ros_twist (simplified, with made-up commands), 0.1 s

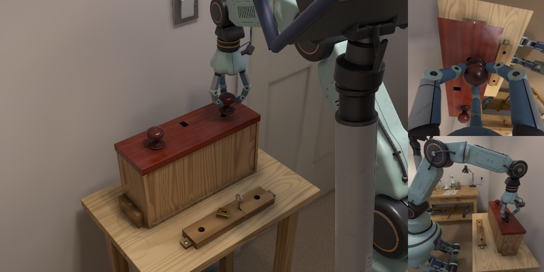R 552 -71 996, 0 0 -100, -93 37 0, 41, tips 0 -28 146, 25 14 146, -25 15 146. Base. Camera -321 671 1673, 65 -49 -58, -61 -79 -1

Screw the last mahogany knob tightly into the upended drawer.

twist: {linear: {x: 0.042, y: -0.008, z: -0.023}, angular: {x: -0.04, y: -0.01, z: 0.05}}
gripper: {position: 0.027}
thumb: {thumb_x: 0.000, thumb_y: 0.000, thumb_z: 0.000}
index: {index_x: 0.000, index_y: 0.000, index_z: 0.000}
middle: {middle_x: 0.000, middle_y: 0.000, middle_z: 0.000}
cmd_vel: {linear: {x: 0.000, y: 0.000}, angular: {z: 0.00}}
